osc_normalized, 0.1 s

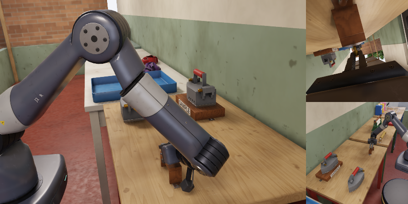R 488 100 82, -33 88 -34, -94 -35 0, 12. Base. Camera 437 -608 471, 2 94 -33, 100 -4 -6

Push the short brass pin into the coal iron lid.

[-0.039, 0.036, 0.066, -0.016, -0.024, 0.021, 0.88, 0.000, 0.000, 0.000]
